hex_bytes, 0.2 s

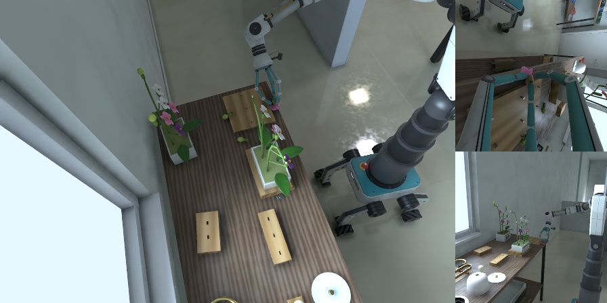R 92 1049 792, 25 62 -74, -30 -68 -67, 22, tips 0 -18 199, 15 9 199, -15 9 200. Base. Camera 1079, -9 88 47, 99 10 0

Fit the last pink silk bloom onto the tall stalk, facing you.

7FF801804800800800DFB800800800800800800800800800800800800
